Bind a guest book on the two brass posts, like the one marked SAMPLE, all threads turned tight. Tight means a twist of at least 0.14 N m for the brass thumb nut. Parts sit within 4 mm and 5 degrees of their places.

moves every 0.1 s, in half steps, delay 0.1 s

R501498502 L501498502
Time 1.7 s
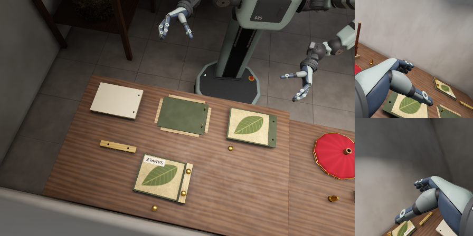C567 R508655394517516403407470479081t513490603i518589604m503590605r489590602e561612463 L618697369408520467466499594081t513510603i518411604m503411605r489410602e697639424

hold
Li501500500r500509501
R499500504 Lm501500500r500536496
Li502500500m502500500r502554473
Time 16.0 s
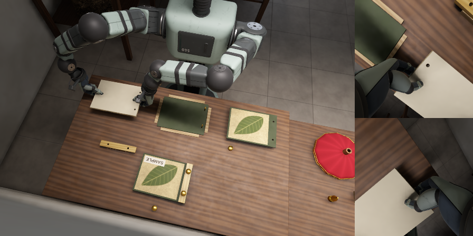C567 R423740384579559482443581512005t513527604i513552604m506537553r492536547e446642389 L467740375421559517443419513012t513473604i520448605m506449605r491464547e547665356

R593486482 L594488484
R601494481e580488476 L603494480502500499500
R604498482e585492476 L605498480
R605498480e588492484 L606498481
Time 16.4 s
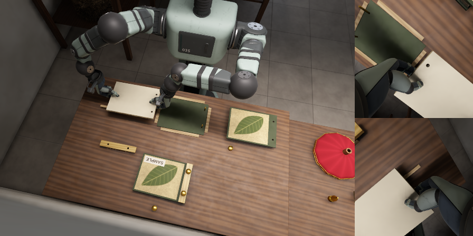C567 R444739379579559482442581512005t513527604i513553604m506537553r492536547e464638384 L489739371420558517443419512012t513473604i520448605m506449605r491464547e567663349

R605498480e589490494 L608498481
R606498481501500502500e579478512 L608500481
R606498481e563466528 L608500481
R604498482e551464537 L606500481
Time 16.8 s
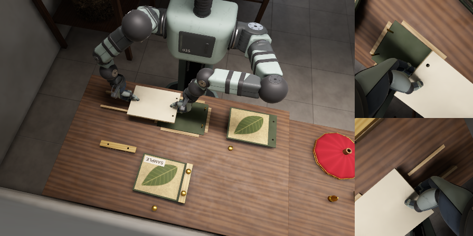C567 R468738374579559482442581512005t513527604i513553604m506537553r492536547e481633386 L512739366420558517443418512012t513473604i520448605m506449605r491464547e591663347

R602500483e542470536 L604502482501500497500
R598502482503500501500e532476531 L598504482
R584508485e517484519 L586508484
R567512487e507494508 L570512488500500500500
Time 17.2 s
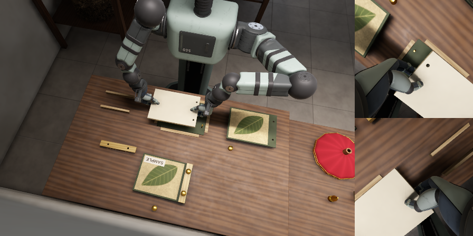C567 R489739370579559483442581513005t513527604i513553604m506537553r492536547e488627393 L533740362420558518443418511012t513473604i520448605m506449605r491464547e614665353

R543512491e500500500 L546512492
R522510496e497504497 L524510496
R507506502 L508506499
R501500502
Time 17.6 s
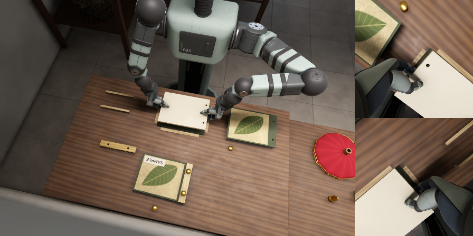C567 R496742368579559482443581513005t513527604i513552604m506537553r492536547e487627393 L540742361420557518444418511012t513473604i520448605m506449605r491464547e622668356

R499498503 Li500505499m499507497r500499500
hold
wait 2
R497500503
R494500502 L496498501
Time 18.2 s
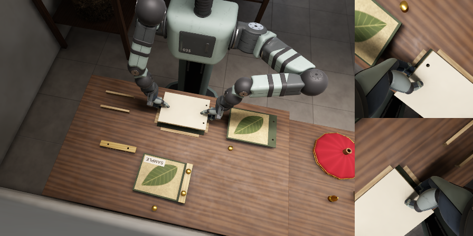C567 R496742368579559483443581513005t513527604i513553604m506537553r492536547e487627393 L540742361420557518444418511012t513473604i521447605m505449605r491463547e622668356

R494500502
hold
hold
hold
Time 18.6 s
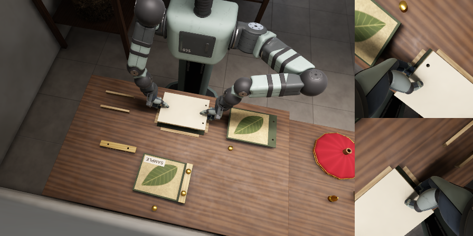C567 R496742368579559483443581513005t513527604i513553604m506537553r492536547e487628392 L540742361420557518444418511012t513473604i521448605m505449605r491463547e621668356

R499502503 L499500503
R499504503e488502496 L499504503
R499508503e479502495 L501508502502500499500
R499508503501500502500e481504494 L501510502
R498508501e485506493 L501510502
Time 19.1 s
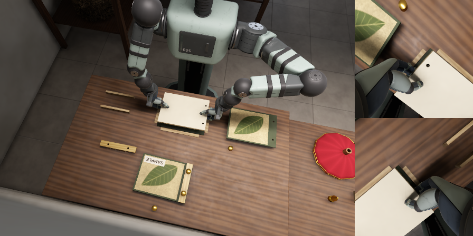C567 R496743368579559483443581513005t513527604i513553604m506537553r492536547e483628391 L540744361420557518444418510012t513473604i521448605m505449605r491463547e621669356

R498508501e485506493 L501508502
R497510503e483508493 L499508503
R497510503e485508493 L499508503
R499510503 L501508502
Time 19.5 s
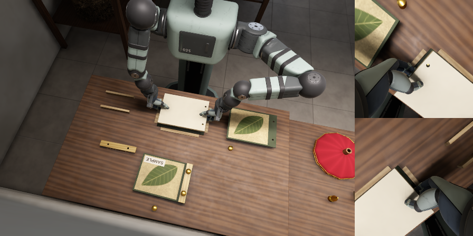C567 R495746368579559483442581513005t513527604i513553604m506537553r492536547e479629390 L539746361420557518444418510012t513473604i521448605m505449605r491463547e621671355

R499508503 L501508502
R499508503 L501508502
R499506503 L501506502
R499504503 L501504502
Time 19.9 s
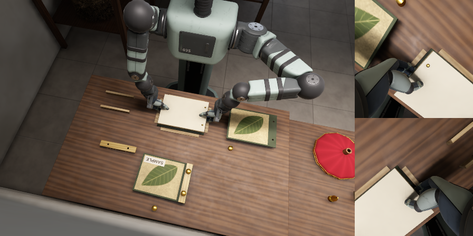C567 R495748368579559483442581513005t513527604i513553604m506537553r492536547e479631388 L539748361420557518444418510012t513473604i521448605m505449605r491463547e621672355

hold
hold
hold
Le497494499
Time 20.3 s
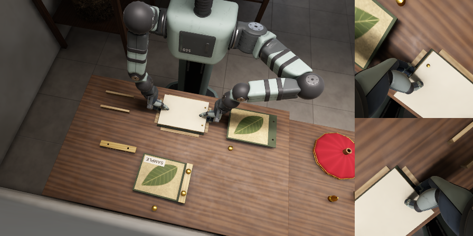C567 R495748368579559483442581513005t513527604i513553604m506537553r492536547e479631388 L540748361420557518444418510012t513473604i521448605m505450605r491463547e621672355

L499500503e489472500
Le481450500
Le475442502
Le472438504
